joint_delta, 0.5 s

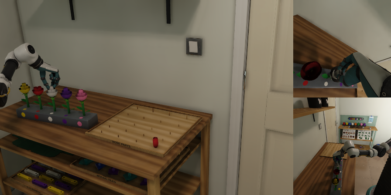R joints 62 -14 47 -33 -81 43, 700 -151 191, 1 0 -100, 81 -58 0, 12, tips 15 30 124, 24 56 125, 6 57 125, -10 42 59, -22 41 53. Torso joints 380. Base. Camera -713 -872 693, 92 15 -37, 15 -99 -5

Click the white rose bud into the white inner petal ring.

R493501492498511505488t501515496i498494498m500493497r500501497l500501498 B500500500
